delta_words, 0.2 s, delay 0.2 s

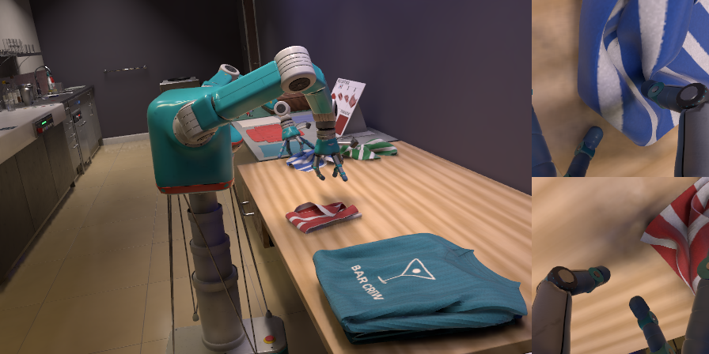R 156 462 1492, -1 100 1, -90 -1 -43, 30, tips 0 -22 123, 95 0 110, 0 21 123, -95 0 110. L 85 528 2063, 22 92 -33, 54 -39 -75, 54, tips 0 34 123, 96 0 108, 0 -34 123, -96 0 108. Base. Camera 1357, -3 29 96, 99 11 0

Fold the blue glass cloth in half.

R right 0 close 1t500500500i502500498m500501500r498500499 L down 4 near 2 tipaway 1 close 8t500494499i499500502m500508498r501500501 B500500500
